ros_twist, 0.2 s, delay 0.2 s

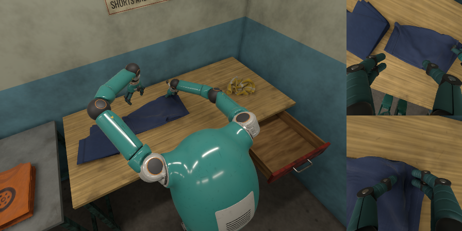R 759 -148 843, 54 -3 -84, 16 -98 14, 30, tips 0 -24 144, 12 23 146, -12 23 146. L 590 148 1083, 24 9 -97, 35 -94 0, 79, tips 0 48 146, 12 -48 147, -12 -47 147. Base. Camera -338 269 1871, 63 -24 -73, -43 -90 -8

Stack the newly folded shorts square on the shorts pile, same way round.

right_twist: {linear: {x: -0.080, y: 0.035, z: 0.116}, angular: {x: 0.08, y: 0.17, z: 0.04}}
right_gripper: {position: 0.053}
right_thumb: {thumb_x: 0.000, thumb_y: 0.000, thumb_z: 0.000}
right_index: {index_x: 0.000, index_y: 0.000, index_z: 0.000}
right_middle: {middle_x: 0.000, middle_y: 0.000, middle_z: 0.000}
left_twist: {linear: {x: 0.000, y: 0.000, z: 0.000}, angular: {x: 0.00, y: 0.00, z: 0.00}}
left_gripper: {position: 0.079}
left_thumb: {thumb_x: 0.000, thumb_y: 0.000, thumb_z: 0.000}
left_index: {index_x: 0.000, index_y: 0.000, index_z: 0.000}
left_middle: {middle_x: 0.000, middle_y: 0.000, middle_z: 0.000}
cmd_vel: {linear: {x: 0.000, y: 0.000}, angular: {z: 0.00}}
